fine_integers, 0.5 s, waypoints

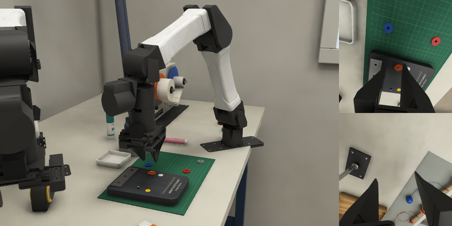R 400 -297 877, -5 0 -100, 5 100 -1, 75. L 179 -11 807, 1 0 -100, 62 78 0, 31. Camera 971 -263 1184, -89 34 -30, 36 93 0
39950,-29682,87685,-830,-30905,89,7500,17917,-1091,80675,10326,29598,-20,3089

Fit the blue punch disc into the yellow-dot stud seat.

39950,-29669,87686,-825,-30906,88,7500,12172,222,78409,14719,27660,147,3085
